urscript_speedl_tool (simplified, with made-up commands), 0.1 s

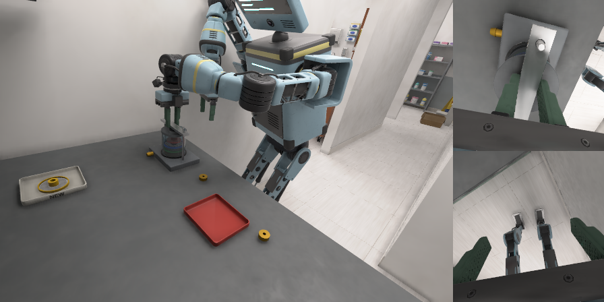R -54 343 1028, 0 100 0, -43 0 91, 110. L -169 320 802, 0 100 -1, 75 1 66, 25. Base. Camera 461, 5 46 89, 99 -12 0

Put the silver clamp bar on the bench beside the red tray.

right: speedl(in_tool([0.000, 0.000, 0.000, 0.00, 0.00, 0.00]), a=5)
right: rq_move(0)
left: speedl(in_tool([-0.002, 0.000, -0.010, 0.00, 0.00, 0.00]), a=5)
left: rq_move(255)
set_base([0.000, 0.000, 0.00])
